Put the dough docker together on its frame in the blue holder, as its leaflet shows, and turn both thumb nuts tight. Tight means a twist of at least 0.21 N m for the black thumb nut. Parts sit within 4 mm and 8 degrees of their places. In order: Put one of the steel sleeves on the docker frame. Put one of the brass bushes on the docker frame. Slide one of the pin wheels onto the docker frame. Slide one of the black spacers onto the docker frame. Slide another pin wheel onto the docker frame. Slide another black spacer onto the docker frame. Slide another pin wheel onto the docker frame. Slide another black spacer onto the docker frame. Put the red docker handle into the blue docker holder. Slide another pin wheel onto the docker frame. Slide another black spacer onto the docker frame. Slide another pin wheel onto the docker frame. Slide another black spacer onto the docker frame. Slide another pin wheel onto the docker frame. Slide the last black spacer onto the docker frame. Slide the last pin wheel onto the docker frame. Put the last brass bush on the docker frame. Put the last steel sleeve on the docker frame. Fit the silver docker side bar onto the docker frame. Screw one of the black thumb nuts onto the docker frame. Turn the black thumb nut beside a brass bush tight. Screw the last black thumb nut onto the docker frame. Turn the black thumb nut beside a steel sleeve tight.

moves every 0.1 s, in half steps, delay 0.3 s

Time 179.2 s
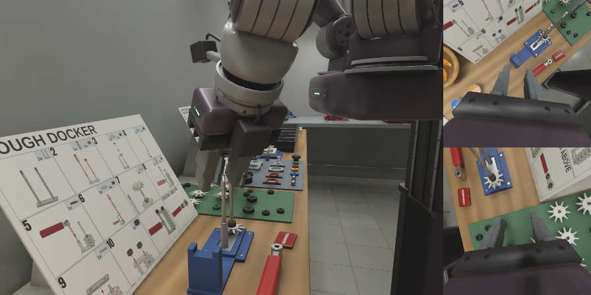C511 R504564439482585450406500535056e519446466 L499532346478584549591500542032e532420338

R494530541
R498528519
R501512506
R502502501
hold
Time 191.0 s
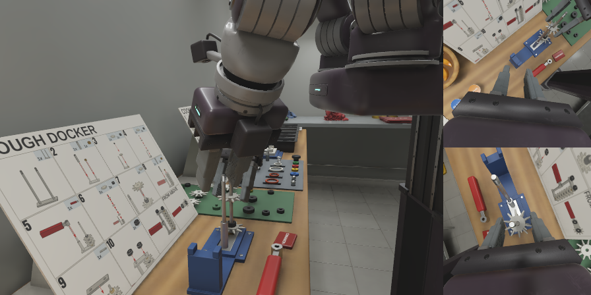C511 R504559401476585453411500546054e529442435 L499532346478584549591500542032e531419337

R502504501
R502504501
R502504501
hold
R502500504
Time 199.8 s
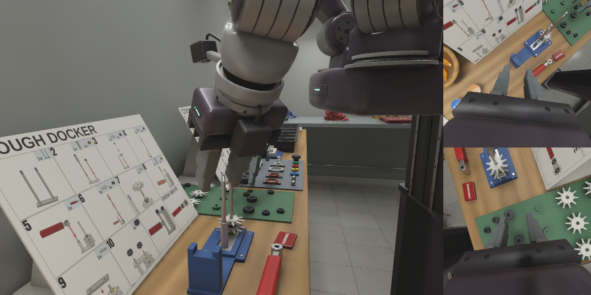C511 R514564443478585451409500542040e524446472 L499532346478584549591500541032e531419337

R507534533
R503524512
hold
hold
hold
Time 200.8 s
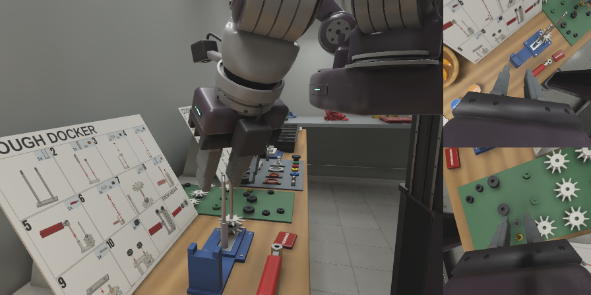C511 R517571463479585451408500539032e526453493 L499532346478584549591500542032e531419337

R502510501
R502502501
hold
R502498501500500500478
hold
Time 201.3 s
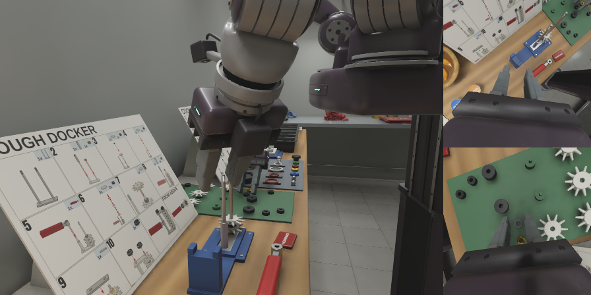C511 R518579462480585452408500539032e525461493 L499532346478584549591500542032e531419337

hold
hold
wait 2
R503480500
R501458498
R501436493
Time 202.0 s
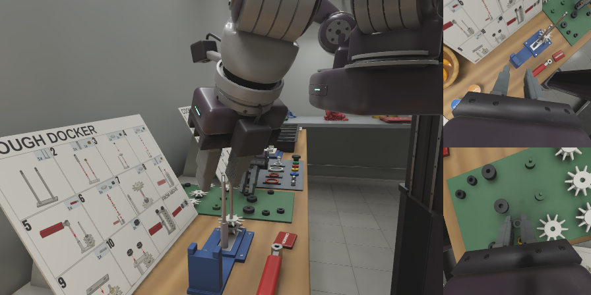C511 R518579462480585452408500539019e525461493 L499532346478584549591500542032e531419337

R498420480e500422480 Le502500501
R494418459497502500500
R490424441
R486432428497502500500
R483436421497504500500
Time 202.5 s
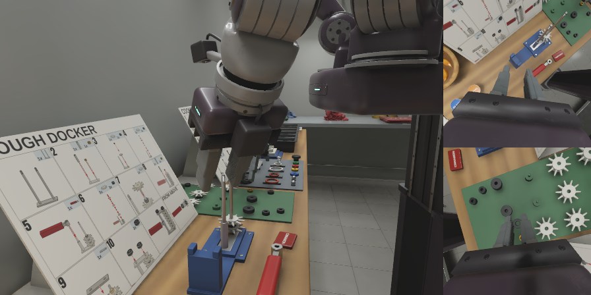C511 R518568461479586453408499539019e526447490 L499532346478584549591500541032e531419337

R485440419497504500500
R487440419497504500500
R485440419497504500500
R486444418497504500500
R484454414
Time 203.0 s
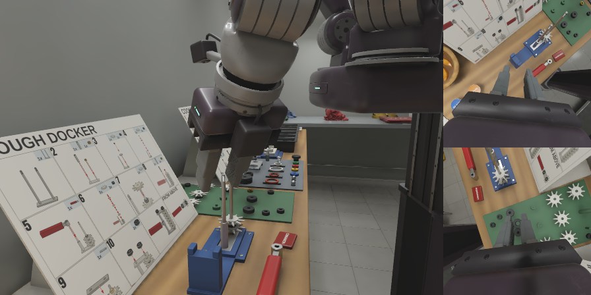C511 R513548441478586453410500543019e529429469 L499532346478584549591500541032e531420337

R483464408497502500500
R480480406
R482494410
R486504428
R493510451
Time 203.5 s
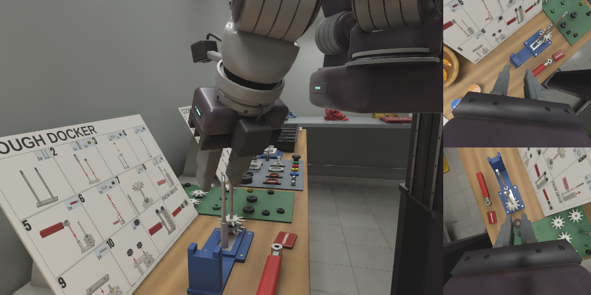C511 R508535418476585454411500546019e537418450 L499532346478584549591500542032e531419337

R497518475
R500524490
R501516498500500500500
R500504500
hold
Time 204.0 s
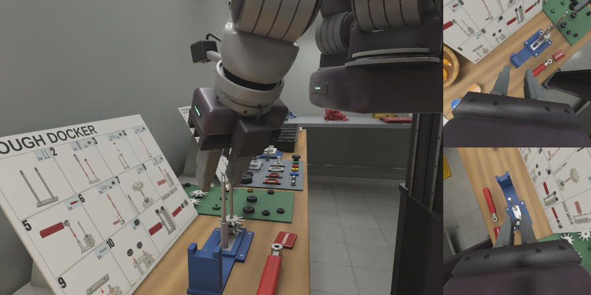C511 R505537401476585454411500546019e537422439 L499532346478584549591500542032e531419337

hold
hold
R505500504
R503502505
R502504504
R503508502
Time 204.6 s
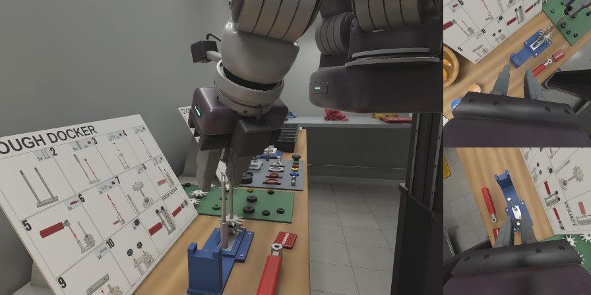C511 R504539400476585454411500546019e536424439 L499532346478584549591500542032e531419337

R502508501
R503508502
R503504502
hold
hold
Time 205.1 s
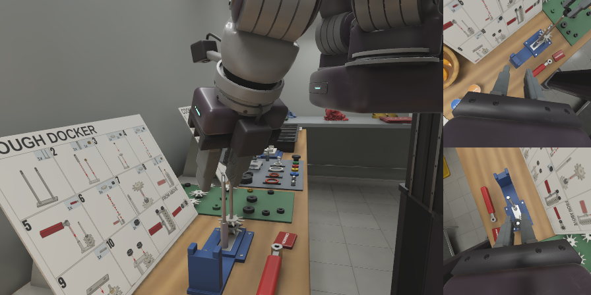C511 R505541401476585454411500546019e536425438 L499532346478584549591500542032e531419337

R503520502
R503544502
R503560502
R504568501
R503570502e477568484
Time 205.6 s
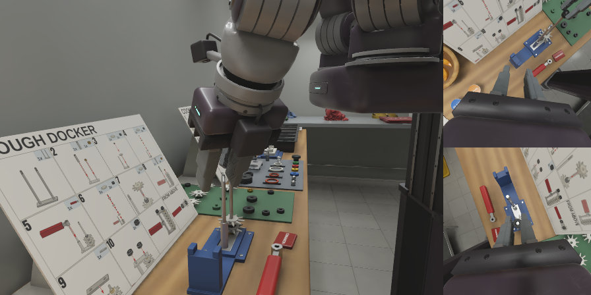C511 R504543401476585454411500546019e535427438 L499532346478584549591500542032e531419337

R503568502e474562485
R503558502e483556489 Le500502500
R503542502
R503524502
R503512502
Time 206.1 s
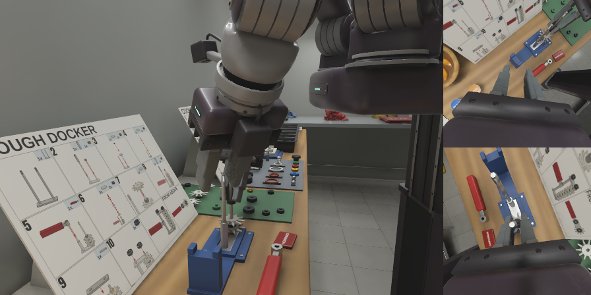C511 R504562401476585454411500546019e528444434 L499532346478584549591500542032e532420337

hold
hold
hold
R503498502500500500510
hold
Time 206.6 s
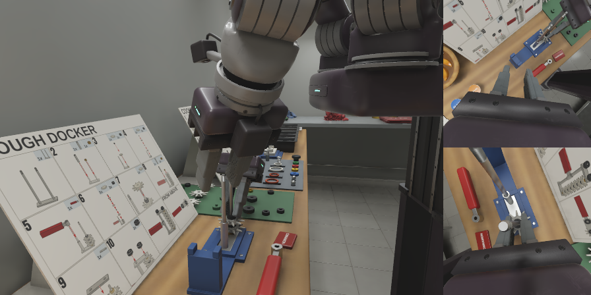C511 R504569401476585454411500546019e527451433 L499532346478584549591500542032e532420337

R502498501
hold
R507490511
R516476528
R519466550
R516464571500502500500
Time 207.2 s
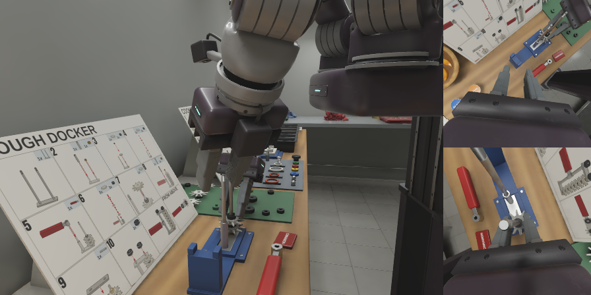C511 R505569401476585454411500546029e527451433 L499532346478584549591500542032e532420337

R499472583500508500509
R472488587500516500500
R456502588500522500511
R452508590500524500500
R450506590502522501507
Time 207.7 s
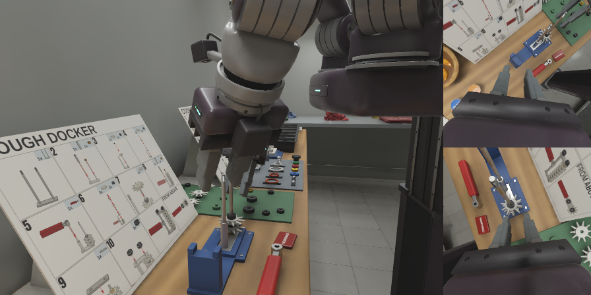C511 R507561416474585454413500549033e527443445 L499532346478584549591500541032e532420337

R450506590502522501500
R452506590501522498507
R451506591503522500500
R453508585502522501505
R462512574502520501500
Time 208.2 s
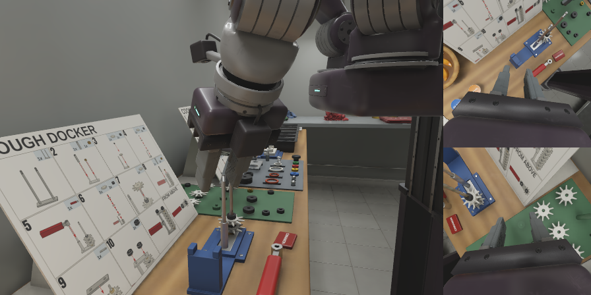C511 R495562437466585459423500564051e521445464 L499532346478584549591500542032e532420337

R471518556502514501500
R484528533502508501500
R493528515
hold
hold
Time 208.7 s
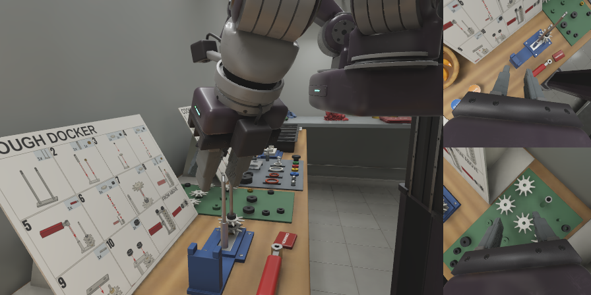C511 R483566460459585467436500577063e518448478 L499532346478584549591500542032e532420337

hold
hold
R502516501
R504534501
R504536501
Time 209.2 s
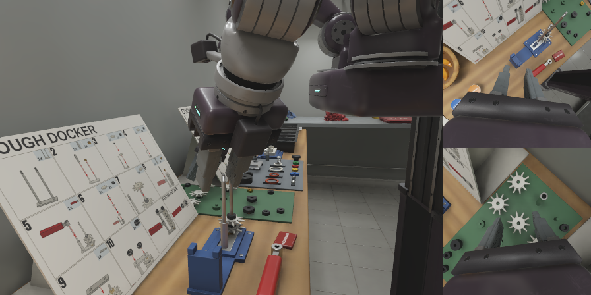C511 R482570462459585468438499578063e517452479 L499532346478584549591500542032e532420337

R502530501499500502500
R502520501
R503510502500500500500
hold
hold
